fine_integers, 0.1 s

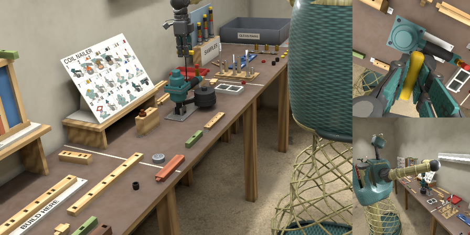R 679 -220 299, 0 0 -100, -1 -100 0, 17. Base. Camera 13 1521 845, 35 -84 -42, -93 -35 -9
67943,-21969,29917,-31410,215,42,1656,0,0,0

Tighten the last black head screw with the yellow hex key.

68028,-21950,29880,-30653,-6856,45,0,-4,1,-1
